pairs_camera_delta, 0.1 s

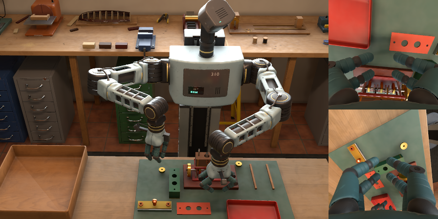R -29 178 1448, 0 82 57, 42 -52 75, 13, tips 19 -15 131, 19 14 130, -19 14 130, -19 -14 130. L 196 297 1410, 1 84 55, -100 5 -6, 31, tips 19 24 110, 19 -23 109, -19 -24 110, -19 24 110. Base. Camera 2026, 0 -81 -59

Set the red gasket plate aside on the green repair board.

R: position x=+2 y=-20 z=+13 rotation rx=+0.6 ry=+3.7 rz=+2.6 grip=+5 thumb thumb_x=+0 thumb_y=-2 thumb_z=+0 index index_x=+0 index_y=+3 index_z=+1 middle middle_x=+0 middle_y=+3 middle_z=+1 ring ring_x=+0 ring_y=-3 ring_z=+1 | L: position x=-46 y=+11 z=+7 rotation rx=-1.0 ry=+2.2 rz=+2.1 grip=-3 thumb thumb_x=+0 thumb_y=-2 thumb_z=-2 index index_x=+0 index_y=+3 index_z=-2 middle middle_x=+0 middle_y=+4 middle_z=-2 ring ring_x=+0 ring_y=-4 ring_z=-2 | base forward=+0 left=+0 turn_left=+0.0
